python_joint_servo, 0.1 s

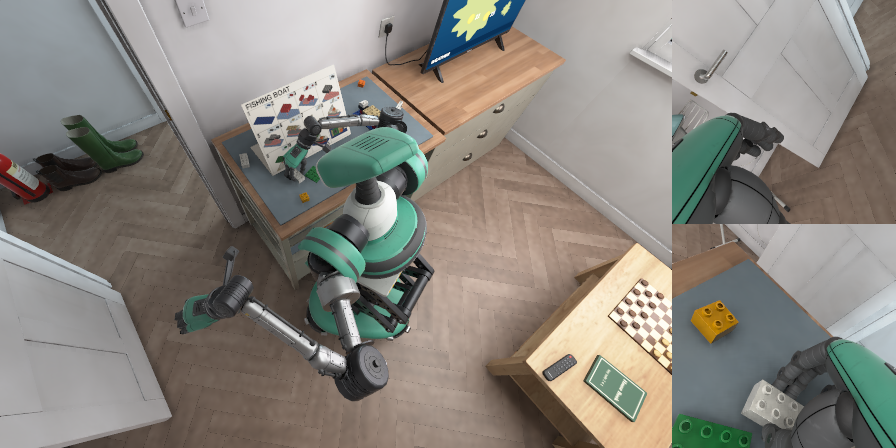R joints 74 58 -59 120 92 -66 -23, 454 -98 32, 0 0 -100, 21 98 0, 27, tips 15 26 124, 24 68 125, 7 68 125, -9 41 63, -21 40 56. L joints 95 145 -43 131 104 -83 33, 245 500 265, 0 1 -100, -77 -64 0, 96, tips 15 12 123, 21 -106 124, 4 -106 125, -13 -107 122, -28 -104 102. Torso joints 145. Base. Camera -73 468 1054, 23 -41 -88, -83 -56 4
right.servo_j([1.283, 1.017, -1.031, 2.090, 1.604, -1.156, -0.409])
right.gripper.move(0.027)
right.move_thumb(0.015, 0.026, 0.124)
right.move_index(0.024, 0.068, 0.125)
right.move_middle(0.007, 0.068, 0.125)
right.move_ring(-0.009, 0.041, 0.063)
right.move_little(-0.021, 0.040, 0.056)
left.servo_j([1.658, 2.530, -0.744, 2.282, 1.821, -1.452, 0.580])
left.gripper.move(0.096)
left.move_thumb(0.015, 0.012, 0.123)
left.move_index(0.021, -0.106, 0.124)
left.move_middle(0.004, -0.106, 0.125)
left.move_ring(-0.013, -0.107, 0.122)
left.move_little(-0.028, -0.104, 0.102)
torso.move(0.145)
base.move(0.000, 0.000, 0.000)

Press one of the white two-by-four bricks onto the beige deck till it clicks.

right.servo_j([1.305, 1.014, -1.014, 2.092, 1.624, -1.182, -0.397])
right.gripper.move(0.012)
right.move_thumb(0.016, 0.037, 0.121)
right.move_index(0.023, 0.061, 0.123)
right.move_middle(0.006, 0.061, 0.123)
right.move_ring(-0.010, 0.041, 0.061)
right.move_little(-0.020, 0.041, 0.054)
